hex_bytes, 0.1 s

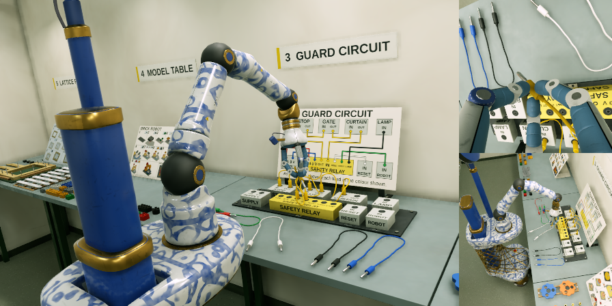R 186 388 1208, 4 95 -32, -13 32 94, 12, tips 0 -17 146, 11 1 146, -14 5 147. Base. Camera 1322, -3 24 97, 99 12 0

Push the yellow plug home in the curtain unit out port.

75D81A75176782B8AEFFF800800800800800800800800800800800800
